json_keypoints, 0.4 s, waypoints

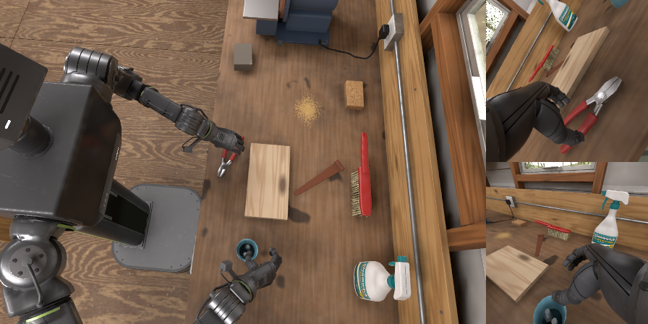R 504 -140 142, -10 61 -79, 99 16 0, 46, tips 12 10 104, 20 68 105, 5 68 105, -8 34 56, -18 33 50. L 380 200 38, 14 16 -98, -96 27 -9, 56, tips 13 -4 105, 17 -73 106, 3 -74 105, -11 -68 102, -23 -71 92. Camera 458 -198 1020, -3 34 -94, 100 9 0
{"right": {"points": [516.1, -212.5, 236.8, 471.7, -145.1, 142.1, 536.9, -134.3, 142.2], "thumb": [12.2, 9.5, 104.5], "index": [19.8, 68.2, 105.0], "middle": [5.3, 68.3, 105.0], "ring": [-8.0, 34.1, 55.6], "little": [-17.5, 33.4, 49.8]}, "left": {"points": [362.7, 181.1, 155.4, 343.0, 210.9, 34.6, 416.3, 190.1, 41.8], "thumb": [12.7, -4.4, 104.5], "index": [17.3, -73.4, 105.8], "middle": [2.9, -73.5, 105.1], "ring": [-10.5, -67.7, 102.3], "little": [-23.2, -71.0, 92.0]}}

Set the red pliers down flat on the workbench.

{"right": {"points": [516.5, -211.4, 237.8, 471.9, -144.7, 142.6, 537.6, -133.7, 142.8], "thumb": [12.3, 9.0, 104.4], "index": [19.8, 67.8, 104.9], "middle": [5.4, 68.8, 105.1], "ring": [-8.0, 34.1, 54.8], "little": [-18.2, 33.4, 48.9]}, "left": {"points": [377.3, 222.8, 189.7, 340.9, 227.8, 67.5, 424.2, 204.8, 72.4], "thumb": [12.7, 0.8, 104.4], "index": [17.2, -78.6, 105.6], "middle": [2.9, -78.8, 105.0], "ring": [-10.5, -78.7, 102.1], "little": [-23.0, -79.9, 89.7]}}
